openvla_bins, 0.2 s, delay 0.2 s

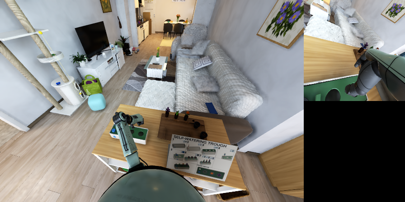R -126 206 898, 2 70 72, 77 -47 43, 48, tips 19 10 149, 19 103 150, 8 52 89, -13 48 79. Base. Camera 930, 0 -71 -70

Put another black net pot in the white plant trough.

165 122 128 129 134 133 107 128 128 128 128 128 128 128 128 128 128 128 128 128 128 128
